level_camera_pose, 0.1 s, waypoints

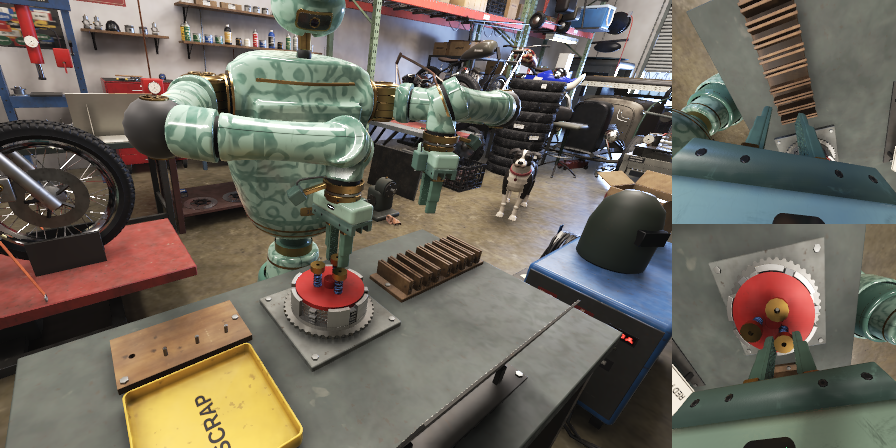R 24 326 538, 0 100 0, -62 0 78, 24. L 216 263 678, 0 100 1, 10 1 -99, 34. Base. Camera 1304, 3 43 90, 100 -6 0
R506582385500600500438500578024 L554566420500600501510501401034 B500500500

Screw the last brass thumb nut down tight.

R506582384501600499498501600000 L554566420501600500510500400034 B499501500
